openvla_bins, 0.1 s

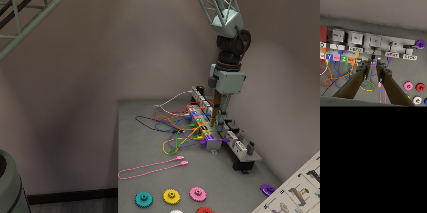R 234 72 881, -5 89 46, 17 46 -87, 23. Base. Camera 573, 8 -89 -45

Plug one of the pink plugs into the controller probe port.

114 131 120 128 123 126 36 128 128 128
